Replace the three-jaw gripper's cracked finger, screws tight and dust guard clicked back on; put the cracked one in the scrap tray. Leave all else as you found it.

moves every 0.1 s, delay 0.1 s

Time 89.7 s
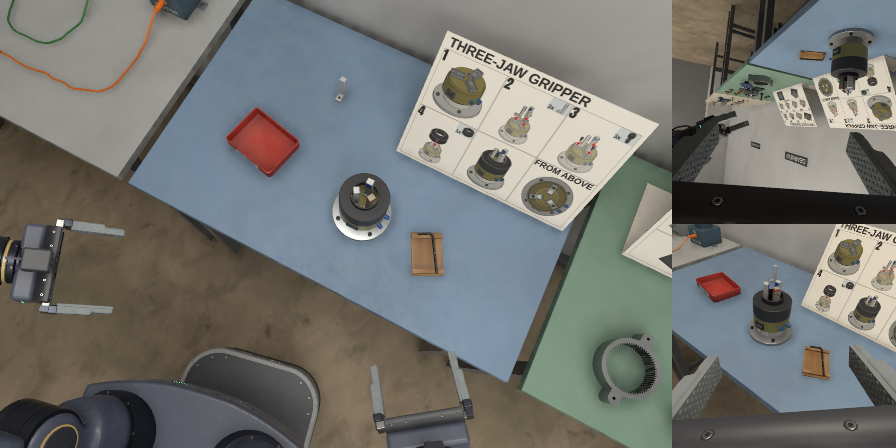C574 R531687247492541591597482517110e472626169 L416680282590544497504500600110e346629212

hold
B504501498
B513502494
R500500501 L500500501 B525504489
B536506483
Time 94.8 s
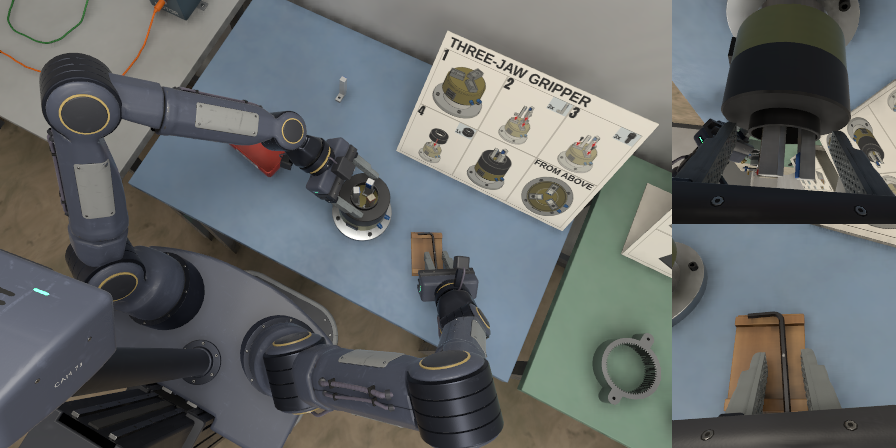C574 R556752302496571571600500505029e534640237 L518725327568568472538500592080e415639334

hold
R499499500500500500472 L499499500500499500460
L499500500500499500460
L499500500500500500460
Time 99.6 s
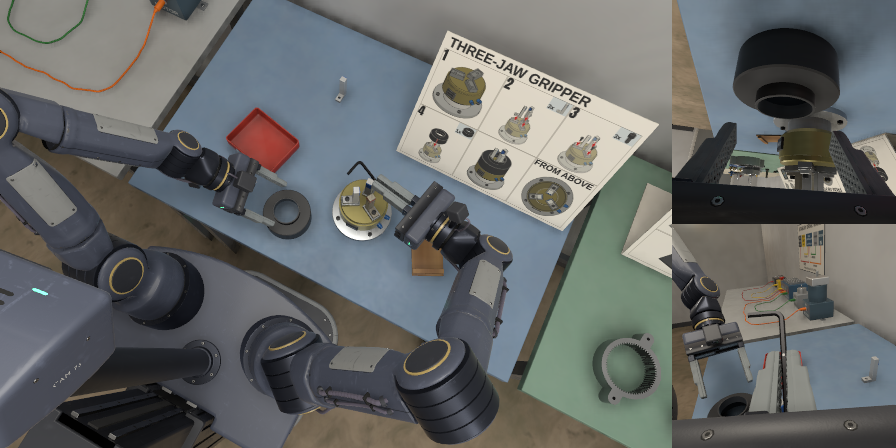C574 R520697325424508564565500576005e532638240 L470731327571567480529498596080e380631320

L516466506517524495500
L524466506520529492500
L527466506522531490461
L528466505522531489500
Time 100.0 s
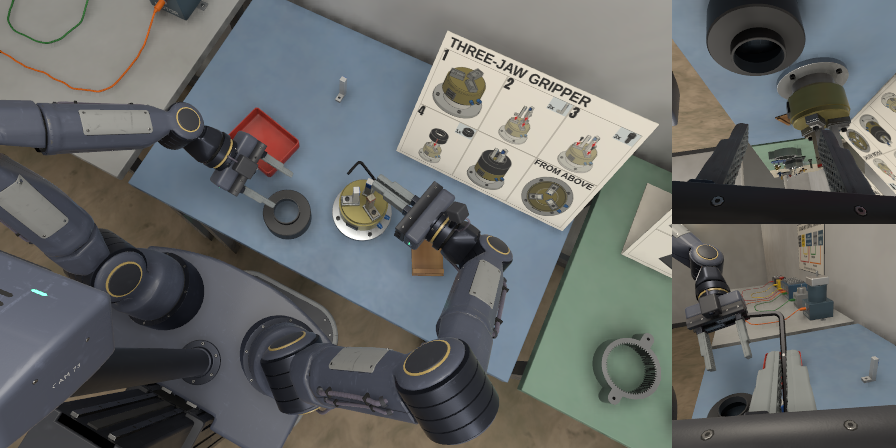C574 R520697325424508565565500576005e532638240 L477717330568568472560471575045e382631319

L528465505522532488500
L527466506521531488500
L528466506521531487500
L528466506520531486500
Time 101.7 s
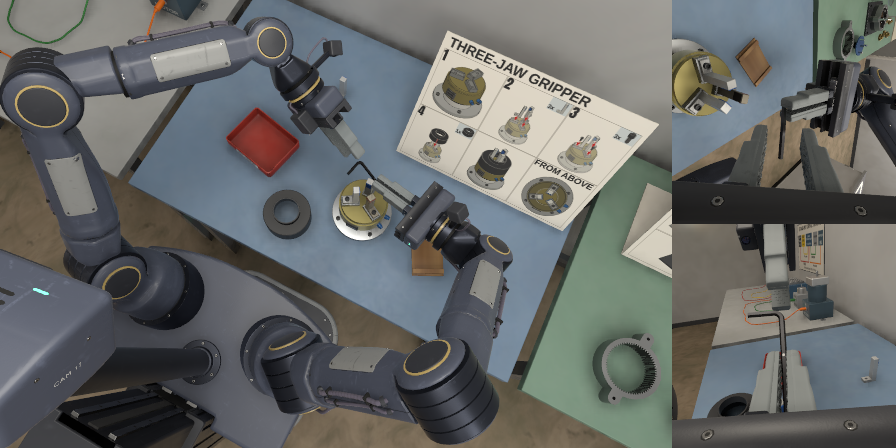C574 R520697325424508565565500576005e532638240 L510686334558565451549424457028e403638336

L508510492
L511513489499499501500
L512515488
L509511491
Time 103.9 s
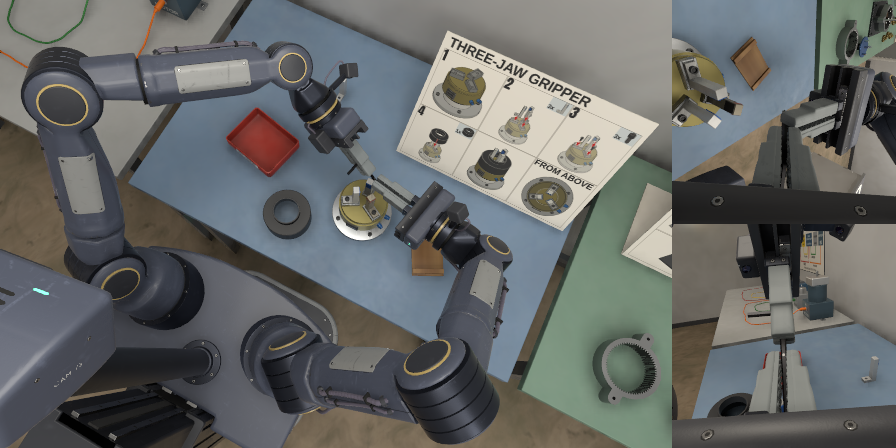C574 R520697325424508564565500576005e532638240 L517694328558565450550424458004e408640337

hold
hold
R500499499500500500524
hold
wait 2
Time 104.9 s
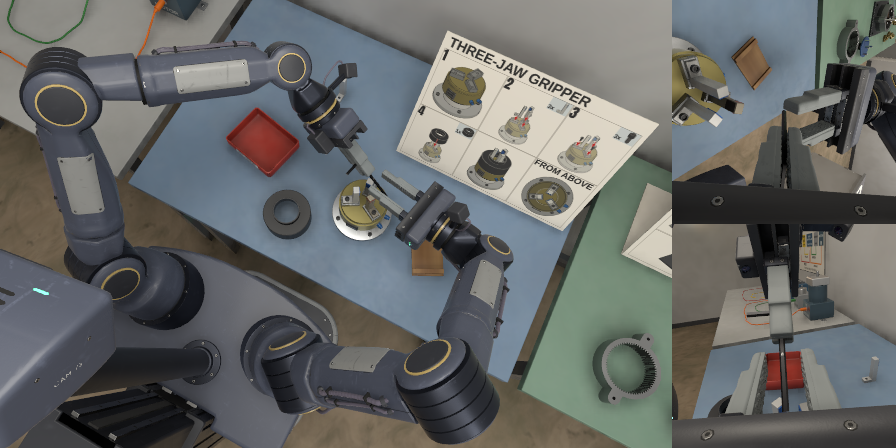C574 R520697325424508564564500576029e532638240 L516694328557565451550424458004e408640337

R522501479497500496500
R530506470492500490500
R534512465486499483500 L499500498504504498500
R537518461481499477500 L499500498511510496500
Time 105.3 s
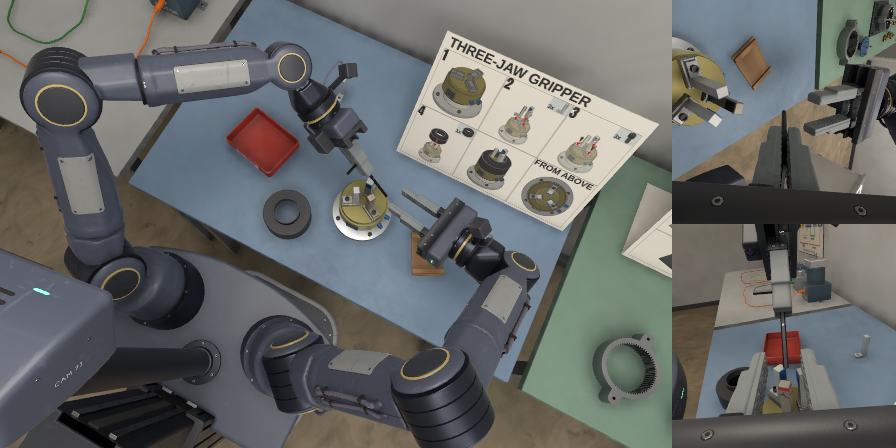C574 R531698315425521563565500576029e530637238 L516694328557566451550425457004e408640337

R533517465481499478500 L500500497518517494500
R525513473485500483500 L501501496524523492500
R514508485491500489500 L502501495527527491500
R505503493 L501501496527529492500
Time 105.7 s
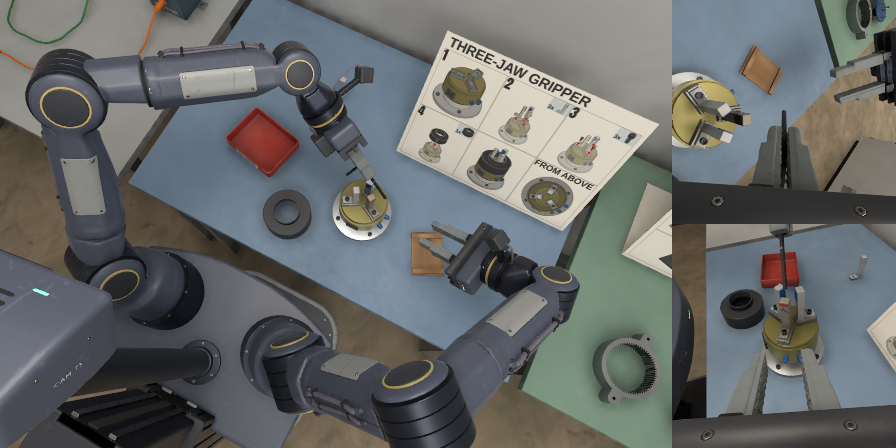C574 R544705302436555553564500577029e524634234 L517695327551574456525438426004e411640337

L501501496526531493500
L501501496525532494500
L501501495523532495500
L501500495523534495500
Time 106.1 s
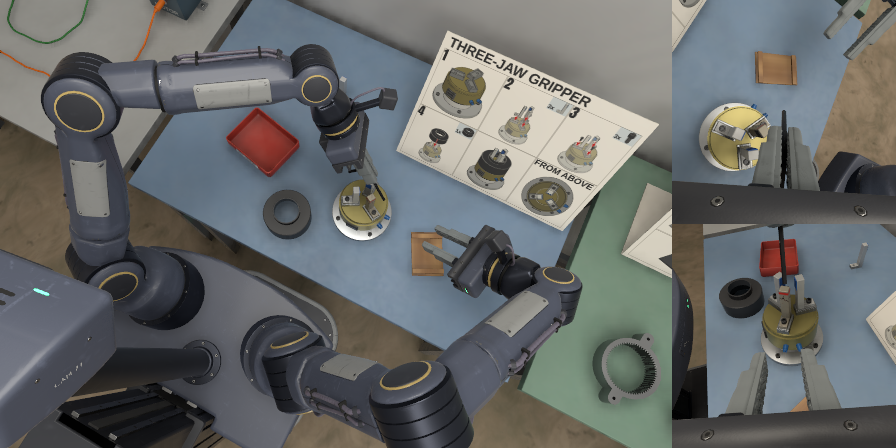C574 R545706301437557552564500577029e523633234 L518695325540585465479471407004e416641336

R498499500 L500500496521534496500
L500500496520535498500
L501500496519535499500
L501501496518536499500
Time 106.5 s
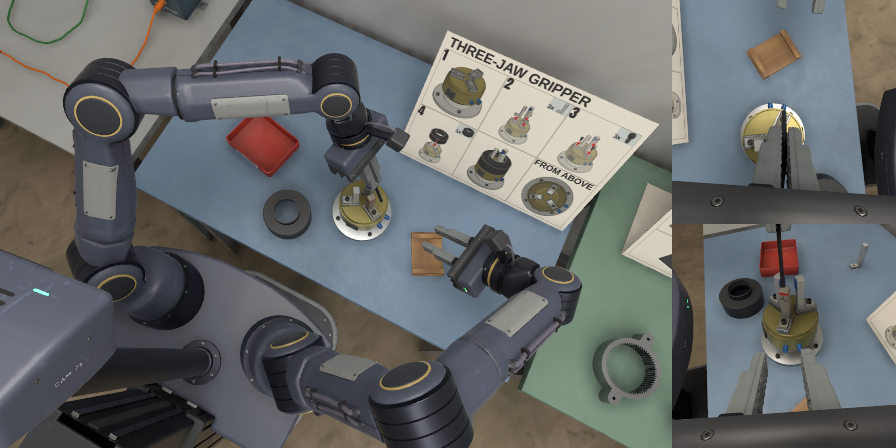C574 R545706301437557552564500577029e523633234 L519696324528592475433500425004e423642334

L500501496517537500500
L500500496515538501500
L501500495513537503500
L501501496512538504500
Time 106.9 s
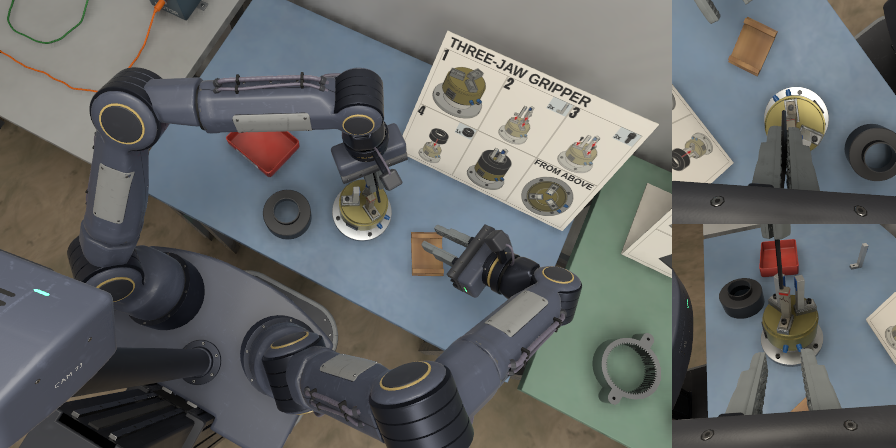C574 R545706301437557552564500577029e523633234 L520696322516598485404512474004e431645333

L500501496510536505500
L500502496509534505500
L500506497508531504500
L500511498507526503500
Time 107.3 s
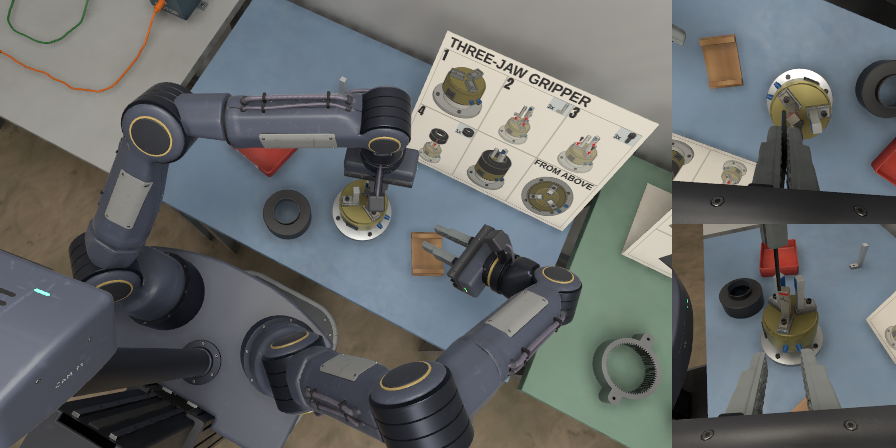C574 R545706301437557552564500577029e523633234 L521698321502600496406503533004e442649329

L499517498505517502500e507507503
L499524499
L499524500
L498518499
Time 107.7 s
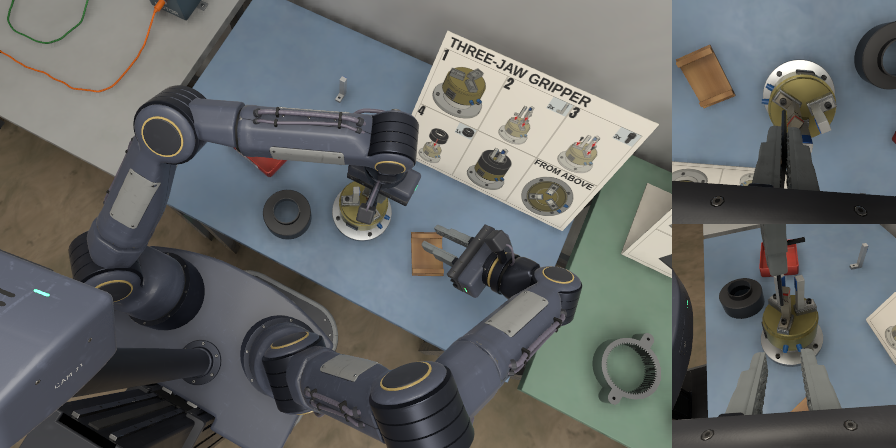C574 R545706301437557552564500577029e523633234 L521707320500600500412500547004e443652331

L498510499
hold
hold
hold
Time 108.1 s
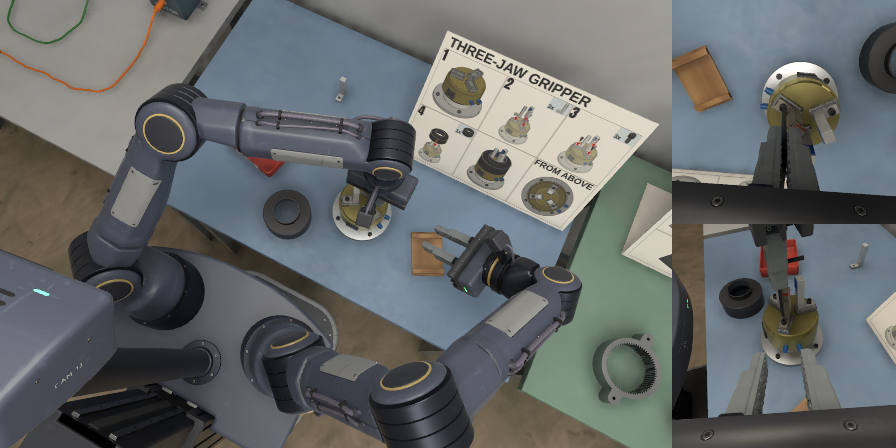C574 R545706301437557552564500577029e523633234 L521710320500600500412500547004e443652331

hold
L499500500500507500500
L499502500500514500500
L499504500500520500500
L499504500500523500500
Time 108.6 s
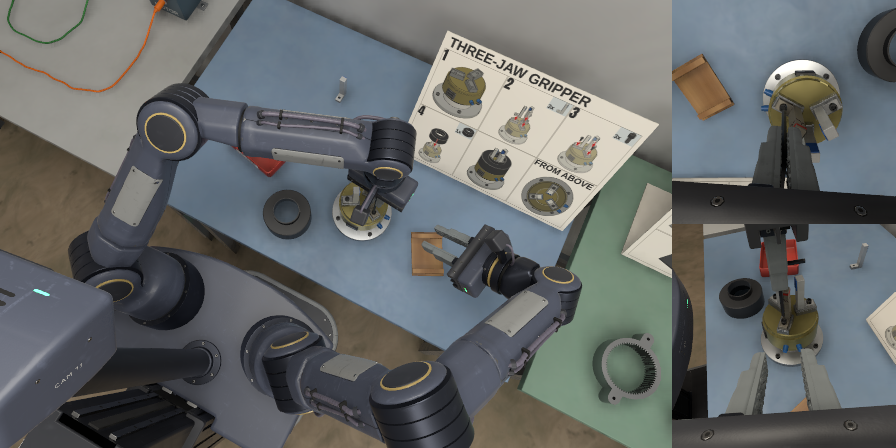C574 R545706301437557552564500577029e523633234 L521711320500600500422500562004e444653332

L499503500500519500500
L499502500500512500500
L499502499500507499500
L498503499
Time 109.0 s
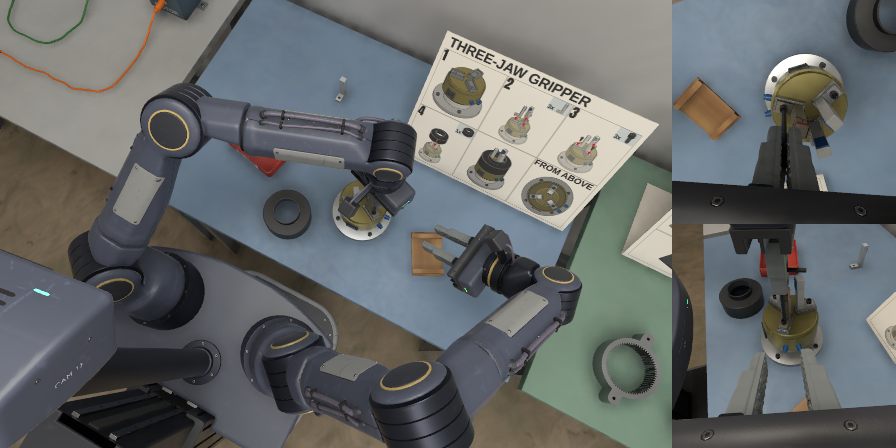C574 R545706301437557552564500577029e523633234 L521713320500600500436500577004e444654334

L498504500500500500500
L498505500
hold
hold
L499499500
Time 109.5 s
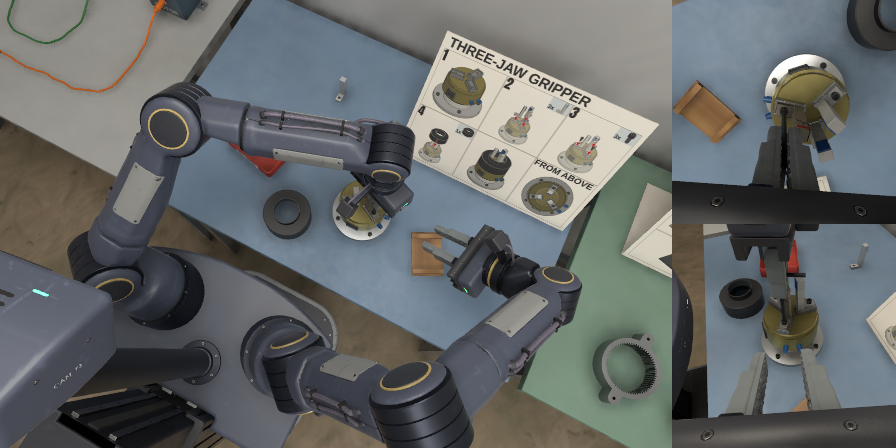C574 R545706301437557552564500577029e523633234 L521714320500600500436500577004e444655334

L499495500
L498490500
L498487499
L498489499
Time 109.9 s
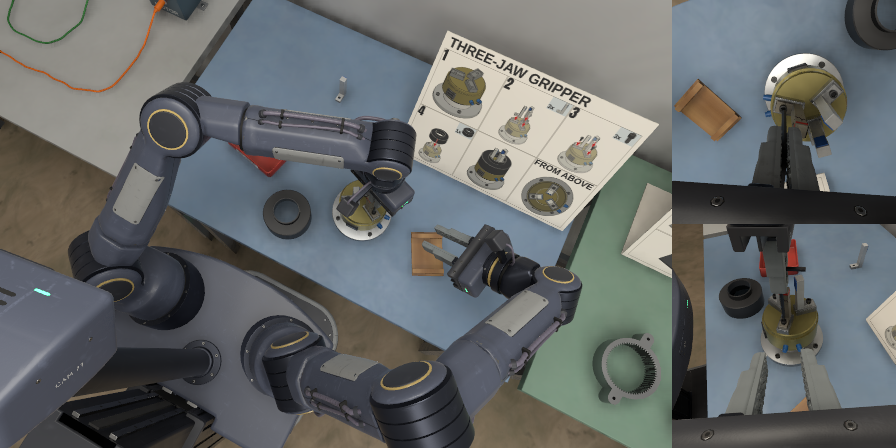C574 R545706301437557552564500577029e523633234 L521711320500600500436500577004e444654333

L499492499
hold
hold
hold
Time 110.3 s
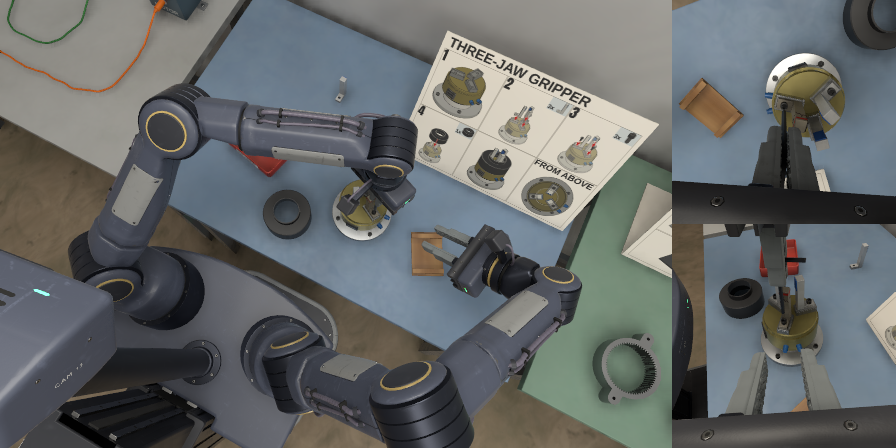C574 R545706301437557552564500577029e523633234 L521709320500600500436500577004e444653333

L498507500500485500500
L498513499500473500500
L498511499500481500500
L498506500500493499500
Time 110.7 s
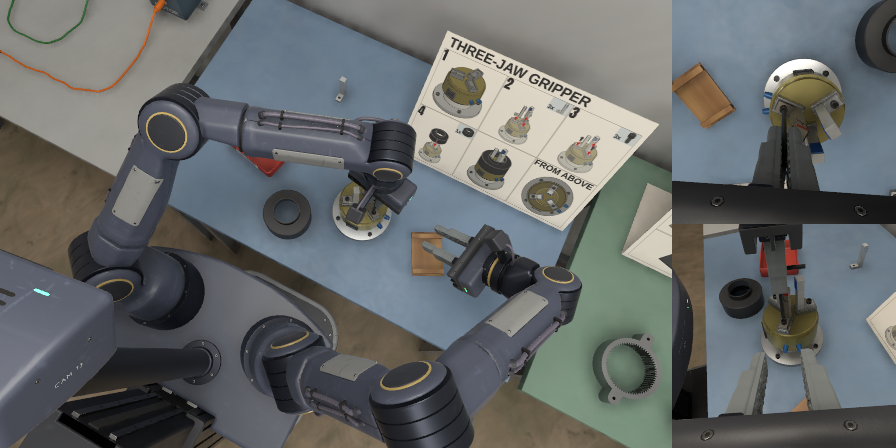C574 R545706301437557552564500577029e523633234 L521712320500600500420500560004e444653332

L498505500
L499504500
L498504499
hold
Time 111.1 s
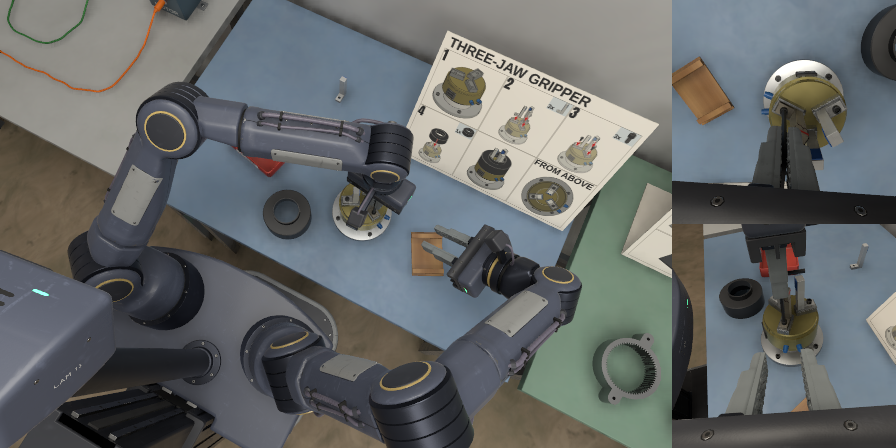C574 R545706301437557552564500577029e523633234 L521714320501600500418501558004e443653333

hold
L498500500
L498496500500501501500
L498496500500506501500
L498496499500512500500
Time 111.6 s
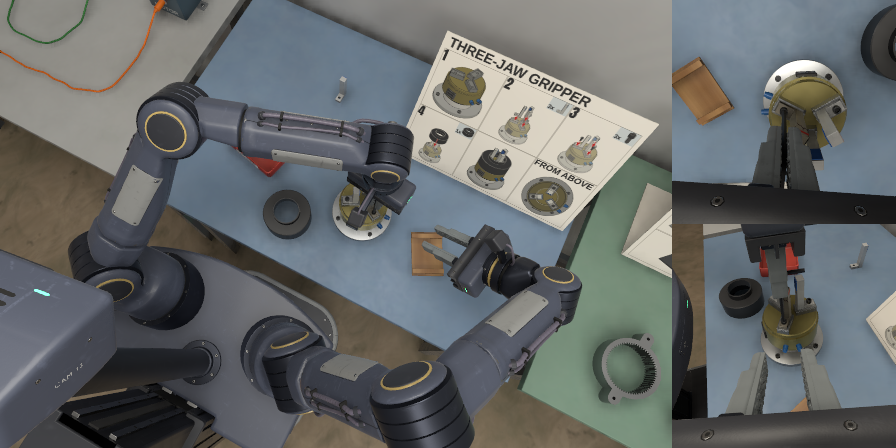C574 R545706301437557552564500577029e523633234 L521714320500600500419500558004e443653333

L498496499500518500500
L498496499500522500500
L498496500500523500500
L498496500500523500500
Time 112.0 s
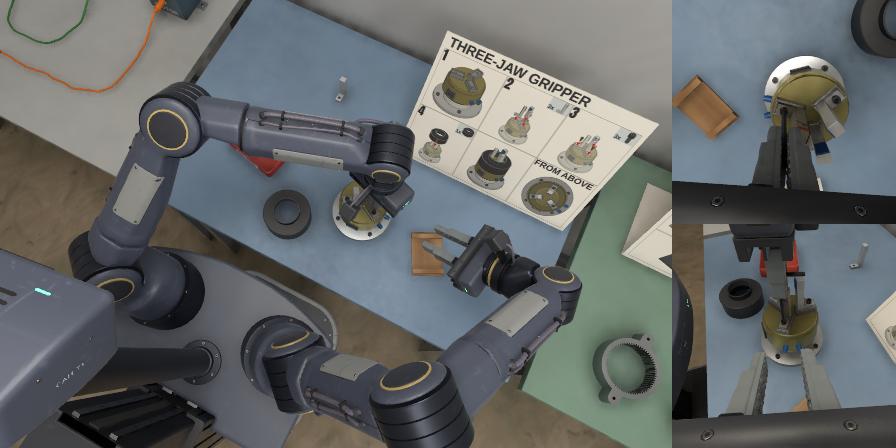C574 R545706301437557552564500577029e523633234 L521714320500600500435500576004e443654334

L498496500501518500500
L498496500501512500500
L498497500500507500500
L498498500500503500500
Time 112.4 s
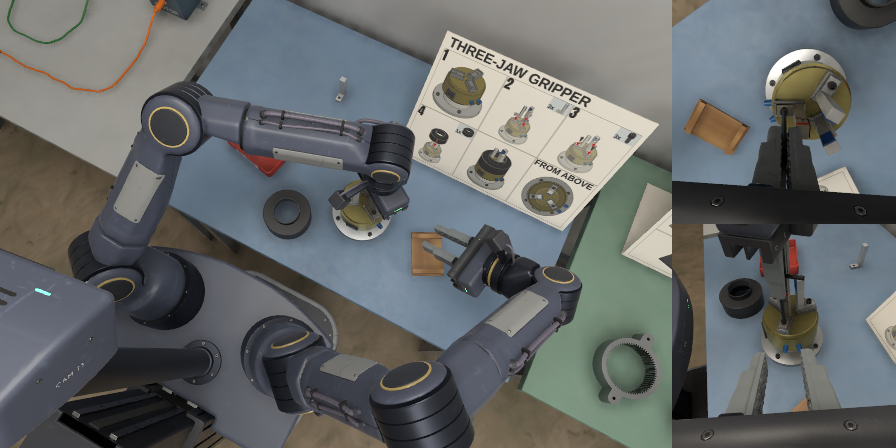C574 R545706301437557552564500577029e523633234 L521714320500600500456500590004e444655335

L498500500
L498503500
Le502504503
hold
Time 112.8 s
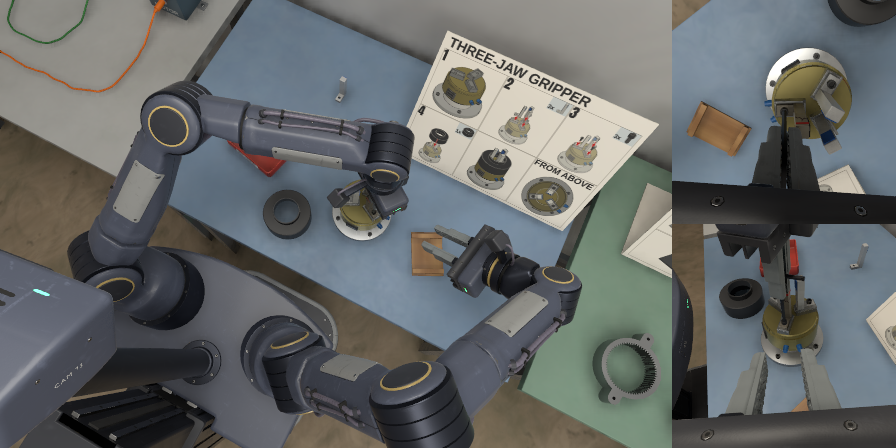C574 R545706301437557552564500577029e523633234 L521714320501600499458501591004e444656335

L498503500
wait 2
L498500500
L498496500501500500500
L498496500501494500500
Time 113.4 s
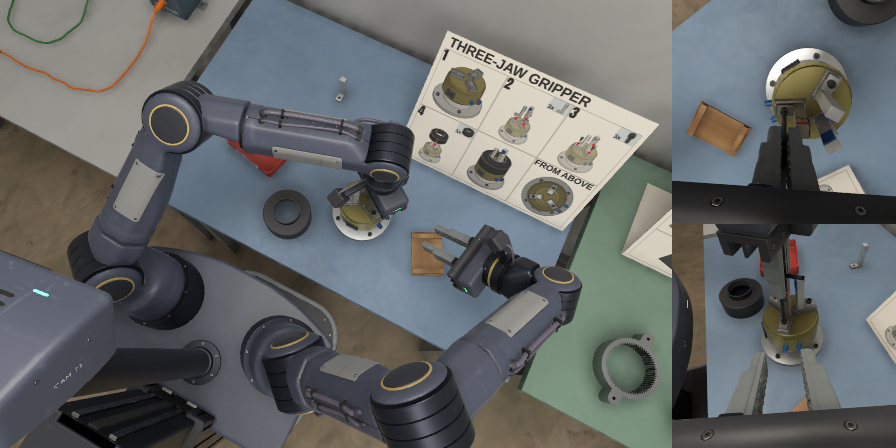C574 R545706301437557552564500577029e524633234 L521714320500600499458501591004e444656336

L498496500501487500500
L498496500501480500500
L498498499500476500500
L499500499500475500500
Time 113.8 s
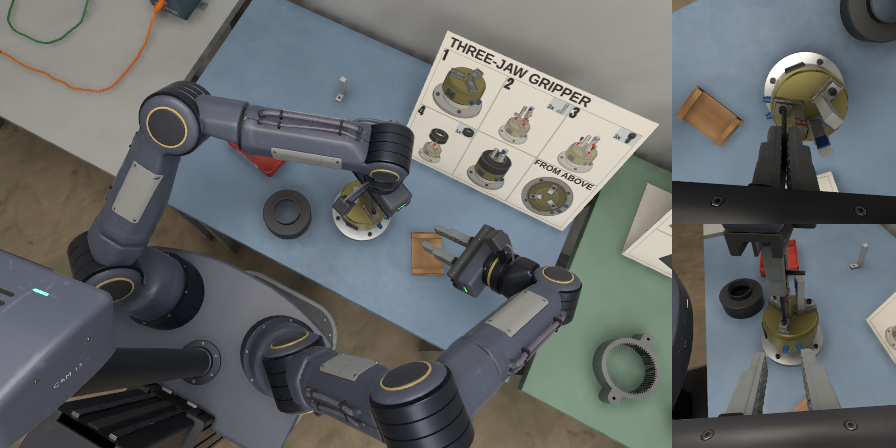C574 R545706301437557552564500577029e523633234 L521713320500600500435500576004e443654334

L499500499500475500500
L499499499500474500500
L499499499500475500500
L499499500500481500500
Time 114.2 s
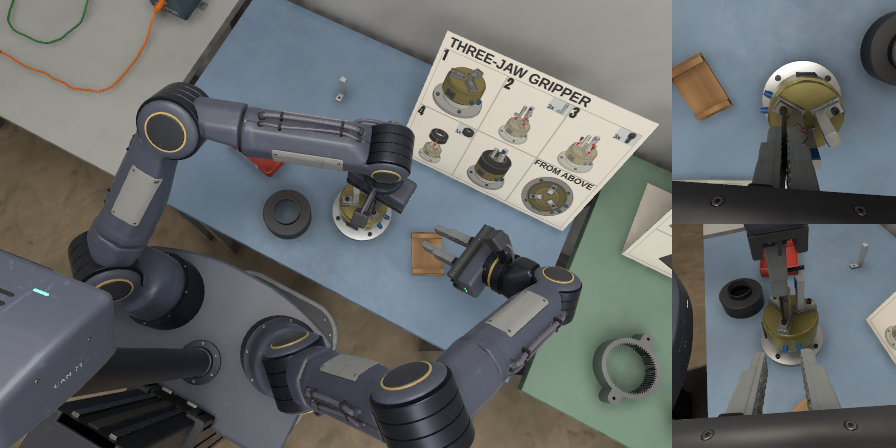C574 R545706301437557552564500577029e523633234 L521713320500600500413500550004e443653332

L499499499500488500500
L498500499500494500500
L498501500
L498503500
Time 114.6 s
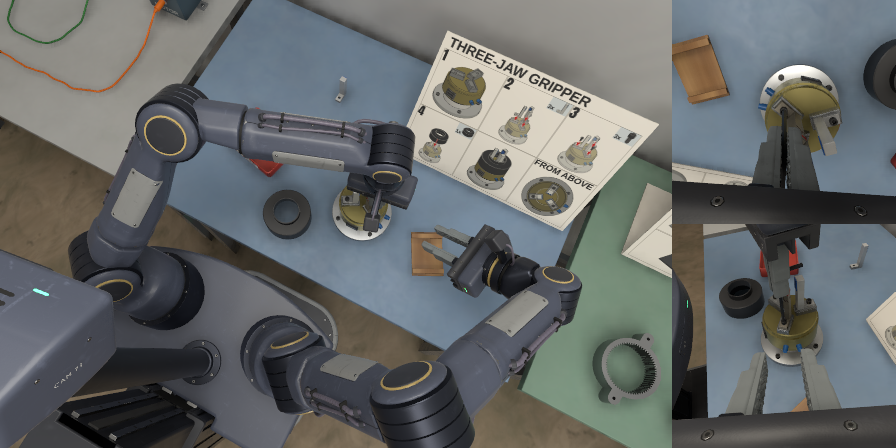C574 R545706301437557552564500577029e523633234 L521713320500600500406500535004e443652331

L499505500
hold
hold
hold
hold
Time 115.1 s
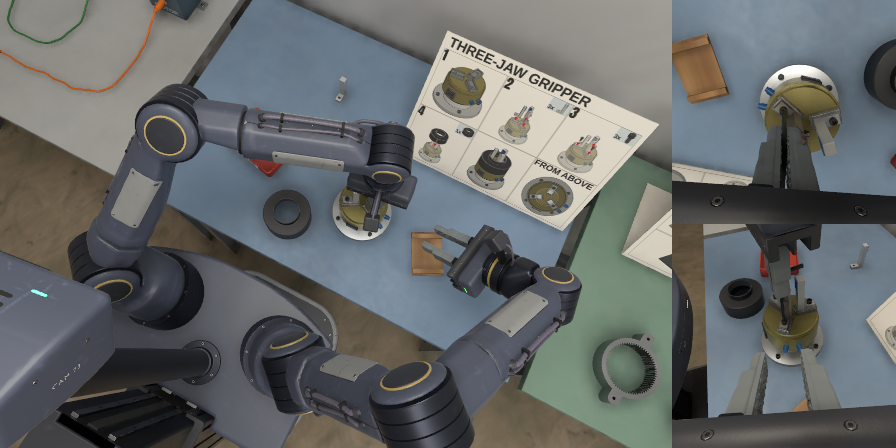C574 R545706301437557552564500577029e524633234 L521713320500600500406500535004e443652331

L498500499
L498497500500501500500
L498496500500506500500
L499497499500512500500
L499499499500517500500
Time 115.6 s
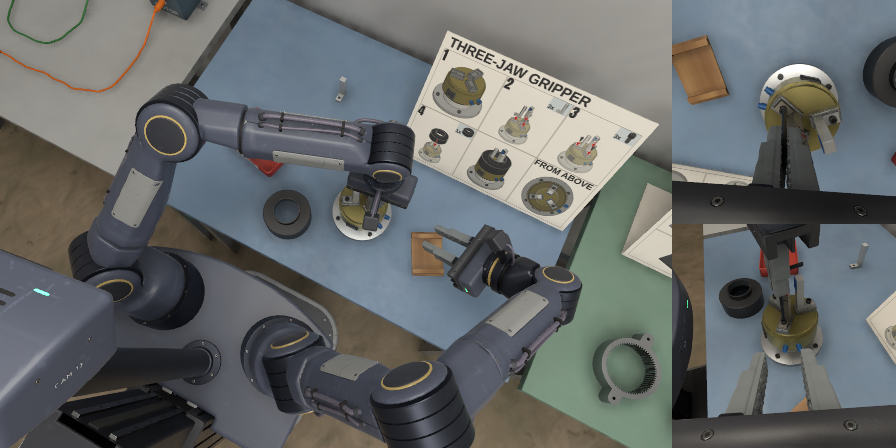C574 R545706301437557552564500577029e523633234 L521713320500600500409500541004e443652331

L499500500500521499500
L498500500500523499500
L498500500500522500500
L499500500500518500500
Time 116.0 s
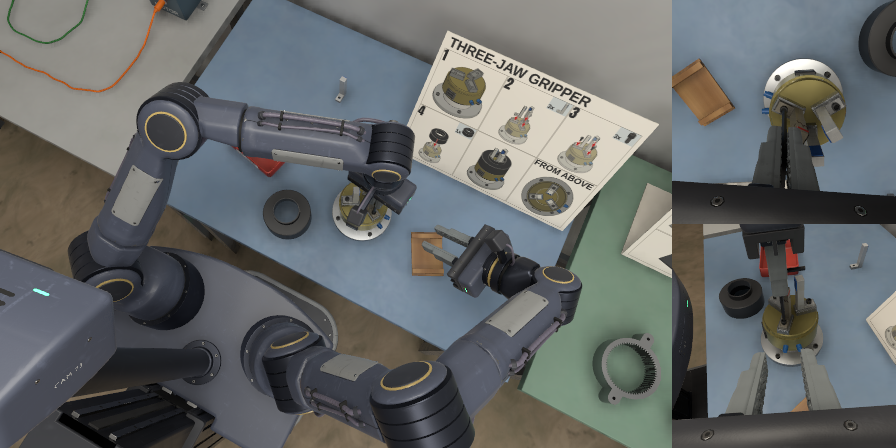C574 R545706301437557552564500577029e523633234 L521713320500600500425500567004e443653333

L499500499500512500500
Le502505503
L499501500500501500500
L499503500
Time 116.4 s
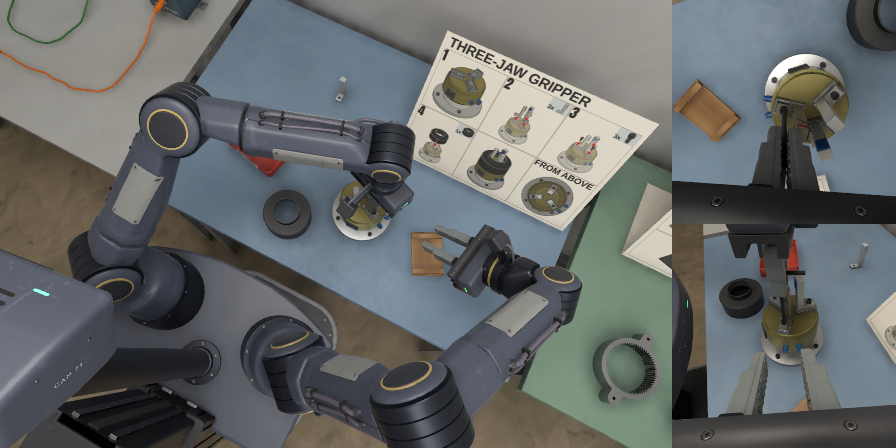C574 R545706301437557552564500577029e523633234 L521713320500600500436500577004e444655334

L498504500
L498504500
hold
hold
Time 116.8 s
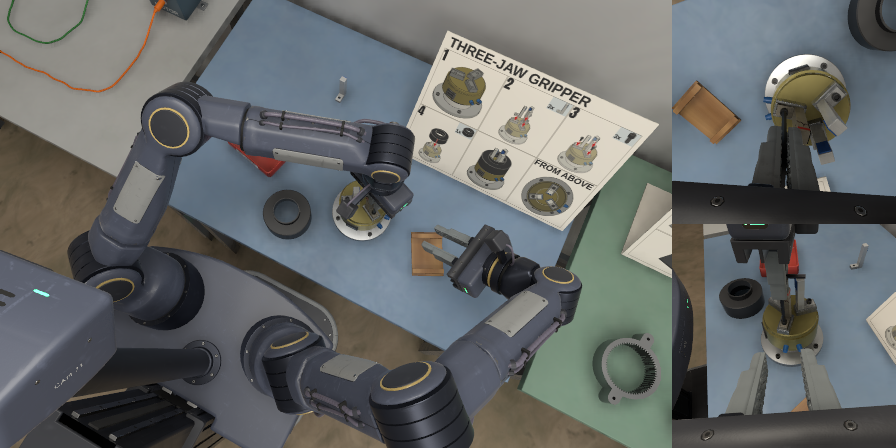C574 R545706301437557552564500577029e523633234 L521714320500600500436500577004e444655335

L499501500500477500500
L499501500500455500500
L499501500500446500500
L499501500500445500500
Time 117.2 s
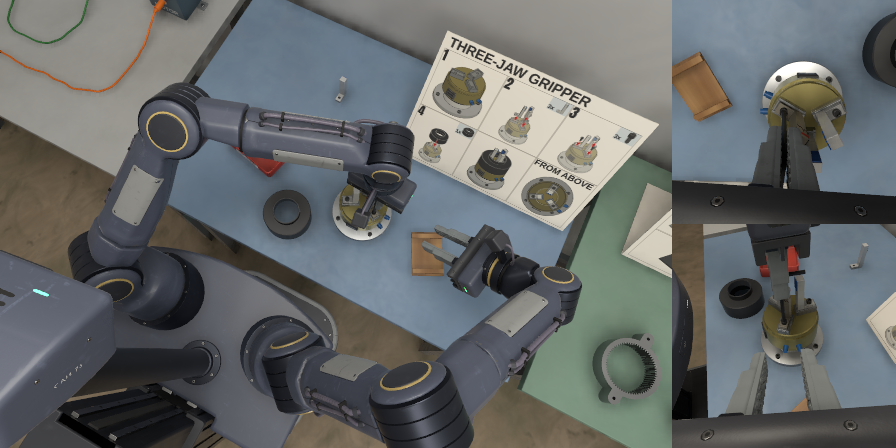C574 R545706301437557552564500577029e523633234 L521714320500600500410500544004e444654333

L499501500500444500500
L499501500501445500500
L499501500501445500500
L498501500500446500500
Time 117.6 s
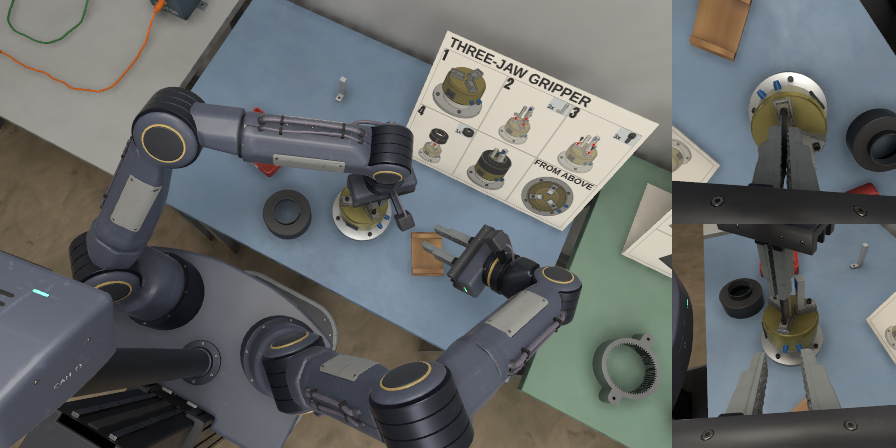C574 R545706301437557552564500577029e523633234 L521714320500600500410500455004e443649327

L498501500500445500500
L498501500500445501500
L498501500500444501500
L498501500500446501500e502496491
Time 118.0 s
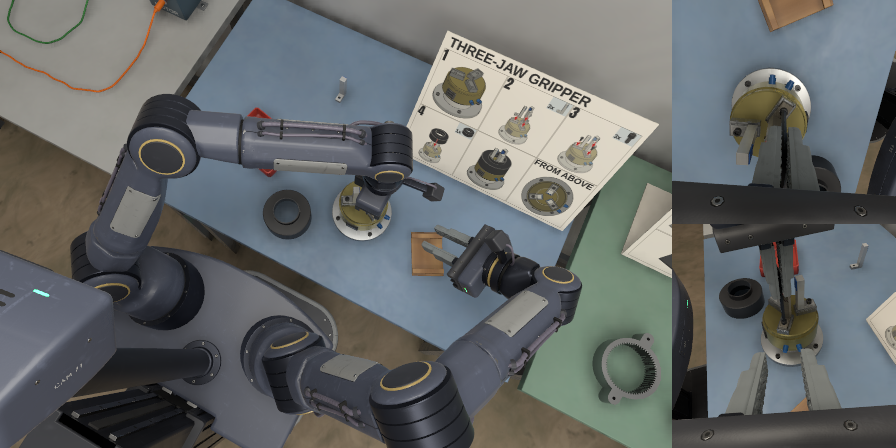C574 R545706301437557552564500577029e523633234 L521714320500600499463499407004e443647323

L498501500501446500500
L498501500501444501500
L498501500500444501500
L498501500500445500500
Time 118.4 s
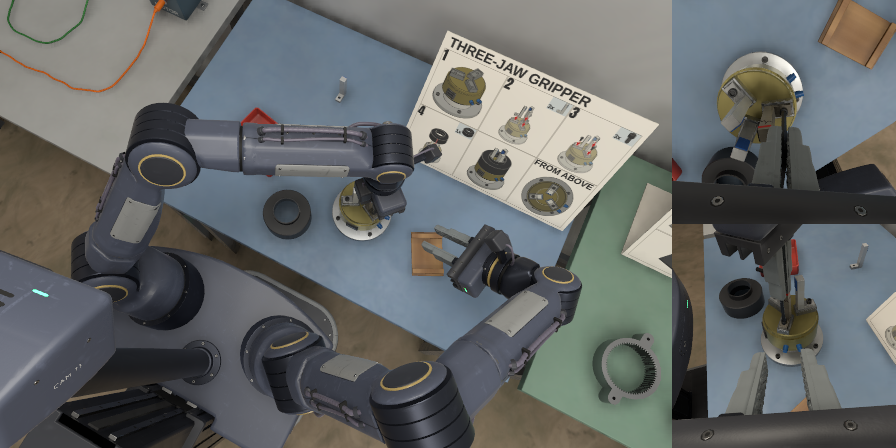C574 R545706301437557552564500577029e524633234 L521714320500600500550500414004e444644317

L498501499500445500500
L498501499500445501500
L498501499500444501500
L498501499500446500500
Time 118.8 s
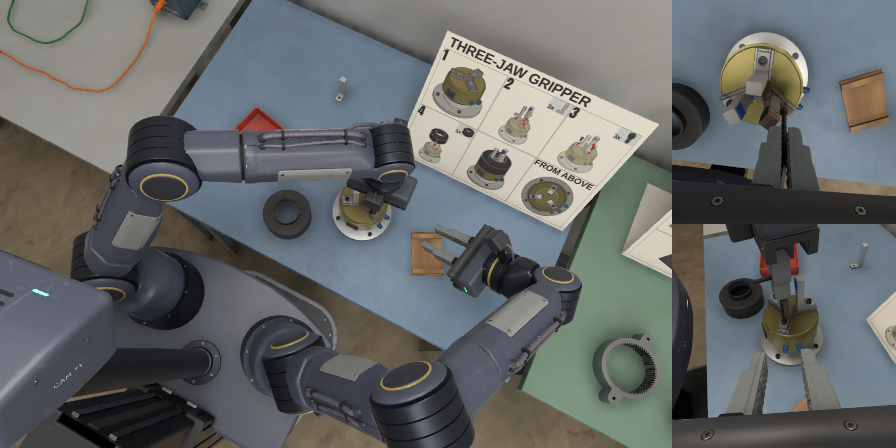C574 R545706301437557552564500577029e524633234 L521714320500600500595500468004e444643313

L498501499500445500500
L498501499500445500500
L498501499500444501500
L499501499500445501500
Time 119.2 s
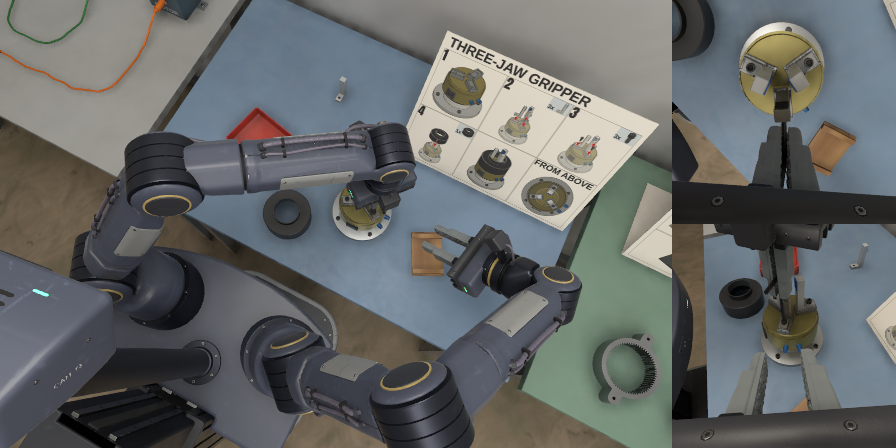C574 R545706301437557552564500577029e524633234 L521714320501600500588500547004e445641307

L499501499500444500500
L498501499501449500500
L498499499500468500500
L499498499
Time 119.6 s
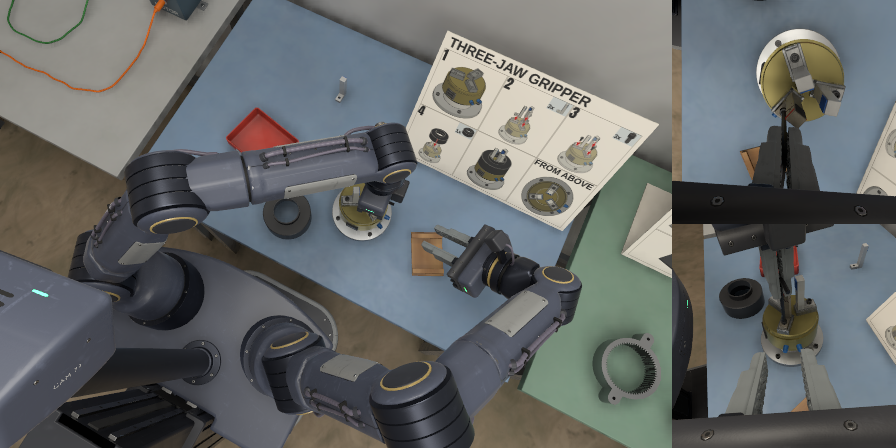C574 R545706301437557552564500577029e524633234 L521714320500600500532500595004e446641301

L499496499500498500500
L499495499500503500500
L498495499500522499500
L498498500500543499500
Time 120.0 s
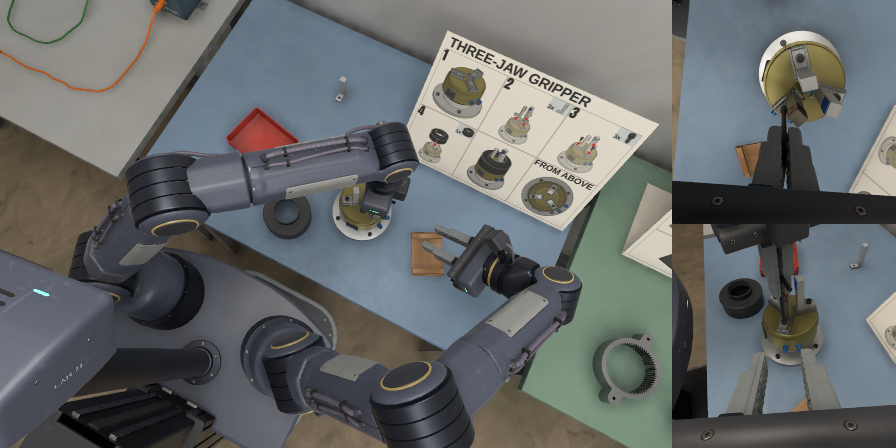C574 R545706301437557552564500577029e523633234 L521713320500600500541500591004e446641301

L498499500500552500500
L499499500500553500500
L499499500500554500500
L498500500500555500500e497504517
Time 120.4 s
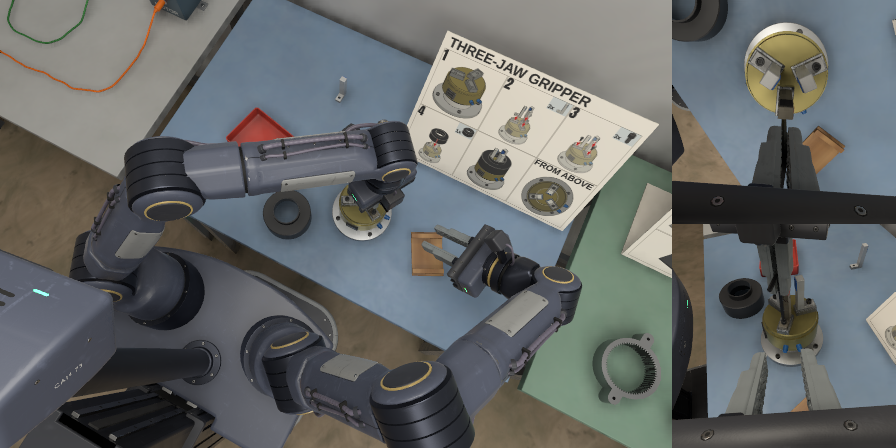C574 R545706301437557552564500577029e523633234 L521713320500600500590500544004e445641305

L498500499500554500500
L498499499500555500500
L499499499500554500500
L499499500500555499500
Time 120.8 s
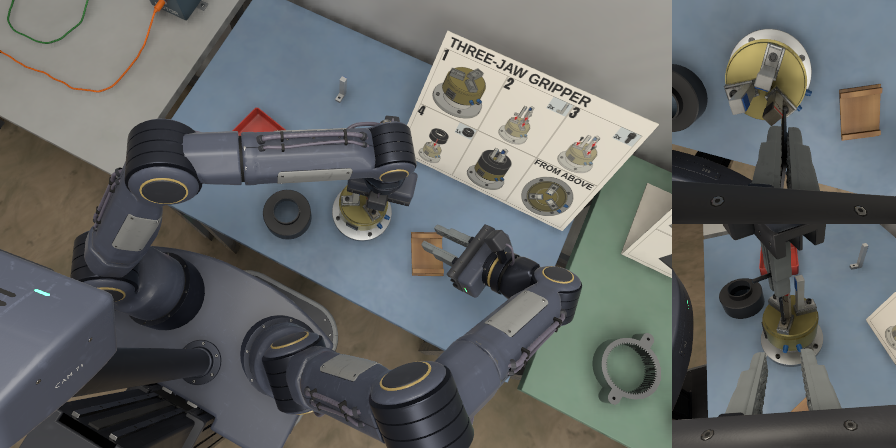C574 R545706301437557552564500577029e523633234 L521713320500600500589500454004e444643313

L499500500500554499500
L498499500500554500500
L498499499500554500500
L499499499500553500500
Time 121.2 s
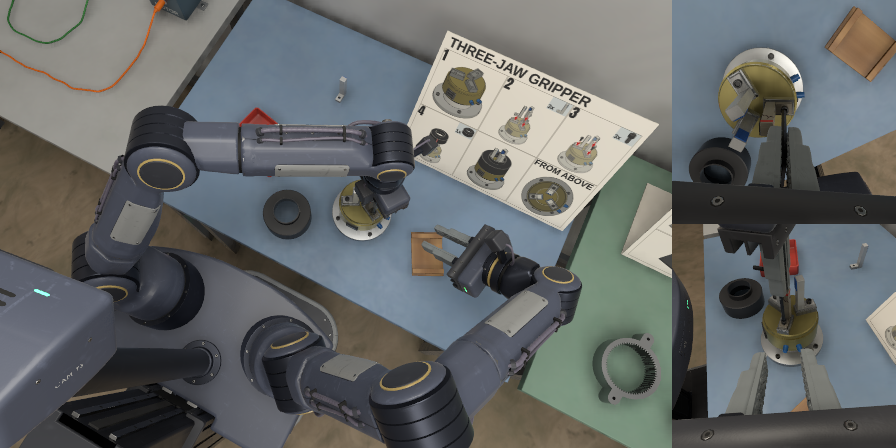C574 R545706301437557552564500577029e523633234 L521713321500600500537500407004e443644317

L499500499500554500500
L499500499500555500500
L498499500500554500500
L498499500500554499500
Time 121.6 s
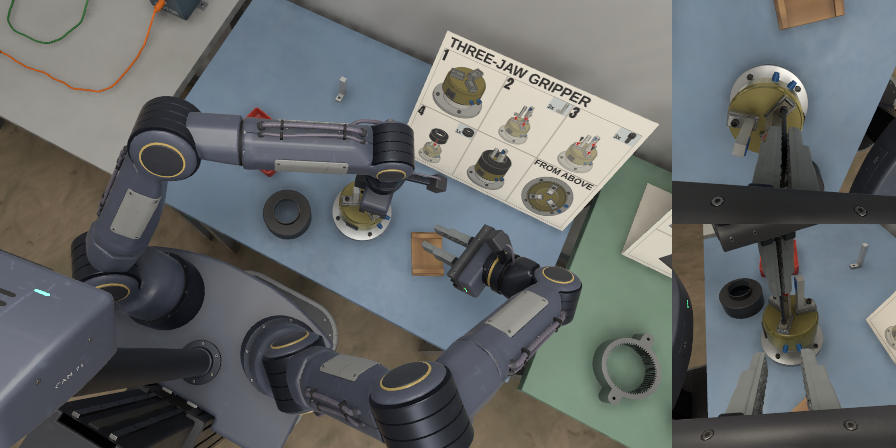C574 R545706301437557552564500577029e523633234 L521713320500600500449499414004e443647323

L498499500500554499500
L499500499501555500500
L499500499501555500500
L498499500500554500500
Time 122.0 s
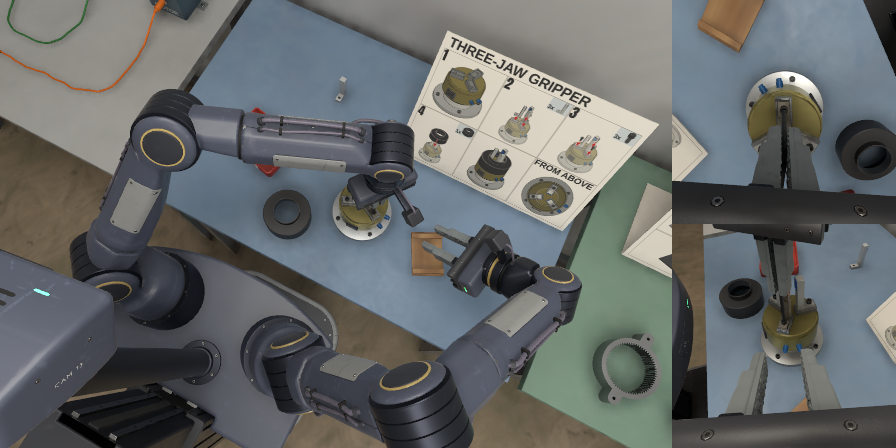C574 R545706301437557552564500577029e523633234 L521713320500600500405500468004e443649326

L498499500500555499500e501510514
L499499500500555499500
L499500499500554500500
L499499499500550500500
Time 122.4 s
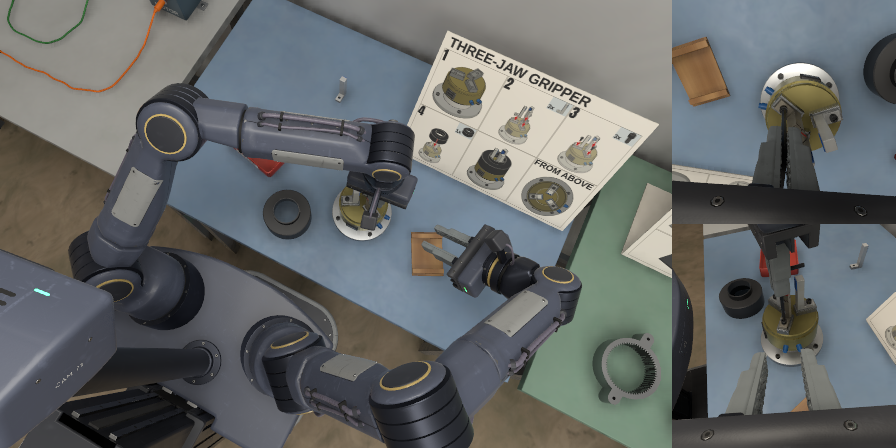C574 R545706301437557552564500577029e523633234 L521713321500600500412500548004e443653332

L498499500500531500500
L498499500500512500500
hold
hold
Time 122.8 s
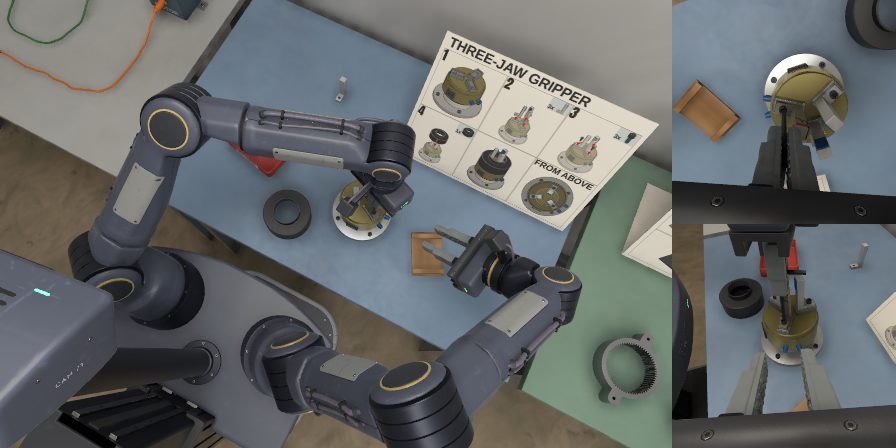C574 R545706301437557552564500577029e523633234 L521713321500600500437500577004e444655334

hold
L498500498
L498502498
L499504499
L499504500
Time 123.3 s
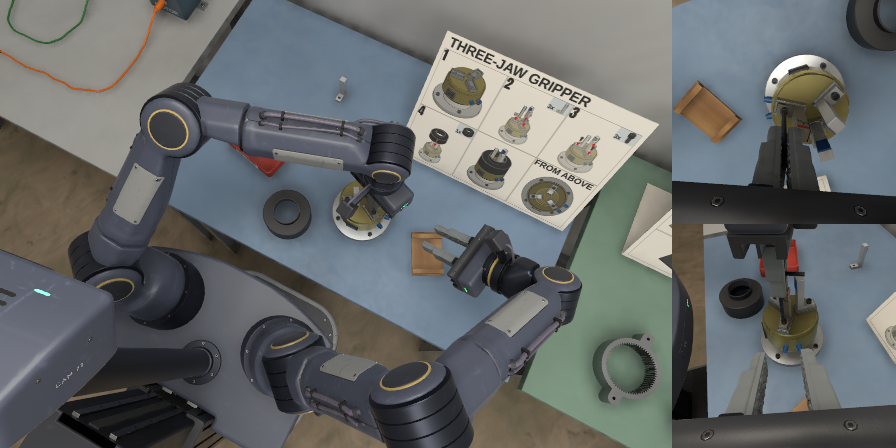C574 R545706301437557552564500577029e523633234 L521713320500600500437500577004e444655334

hold
hold
L499500500
L499496500
L498491500
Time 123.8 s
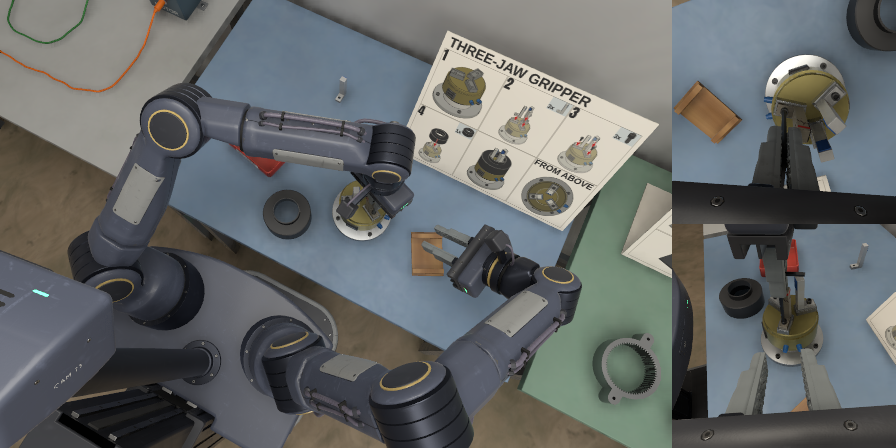C574 R545706301437557552564500577029e523633234 L521713320500600500437500577004e444655334

L498486499
L498488499
L498492499
hold
